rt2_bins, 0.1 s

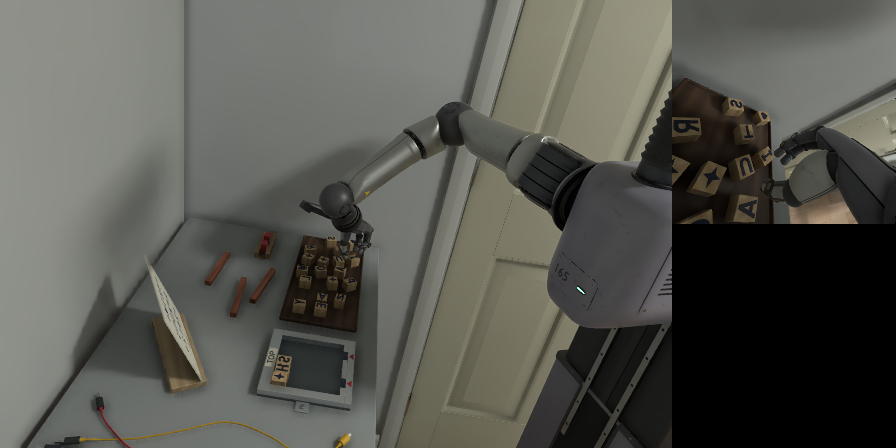R 276 -473 854, -4 -3 -100, -85 -53 5, 29, tips 13 19 105, 20 61 106, 6 60 105, -8 34 55. Base. Camera 681 500 1495, -30 -82 -48, -95 27 14

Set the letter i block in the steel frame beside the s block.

0 126 125 127 128 128 117 163 128 128 128 128 128 128 128 128 128 128 128 128 128 128 128
